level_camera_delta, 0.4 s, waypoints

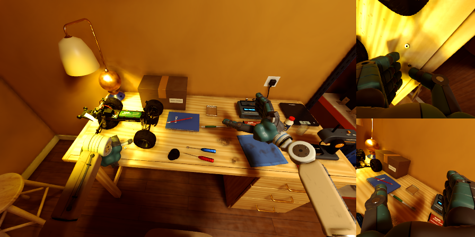R 312 472 501, -40 13 91, 86 -27 42, 156, tips 0 -96 181, 43 93 184, 14 93 184, -14 93 184, -43 93 184. L -338 682 392, -19 92 35, 45 40 -80, 21, tips 0 -5 170, 43 -52 184, 14 -52 184, -14 -52 184, -43 -52 184. Camera 695, 0 71 70, 100 0 0

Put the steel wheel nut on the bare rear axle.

R500500500500500500500 L501501504500500500499t500500500i500500500m500500500r500500500l500500500
